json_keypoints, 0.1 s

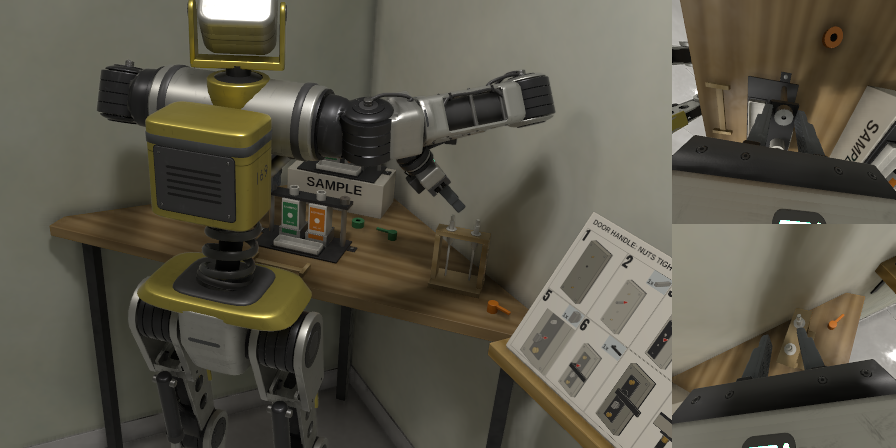R 389 -335 200, 33 -61 -72, -88 -47 0, 36. L 460 111 133, 0 0 -100, 100 -9 0, 32. Base. Camera -1036 -500 848, 85 26 -45, 31 -95 5
{"right": {"points": [350.0, -261.5, 286.9, 413.9, -321.5, 200.3, 364.5, -347.9, 200.3]}, "left": {"points": [459.4, 110.6, 252.7, 485.5, 108.4, 132.7, 433.6, 113.1, 132.6]}, "base": [0.0, 0.0, 0.000]}

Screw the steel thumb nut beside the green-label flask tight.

{"left": {"points": [459.2, 110.7, 252.8, 483.6, 120.4, 132.9, 435.0, 101.4, 132.8]}, "base": [0.0, -0.1, 0.000]}
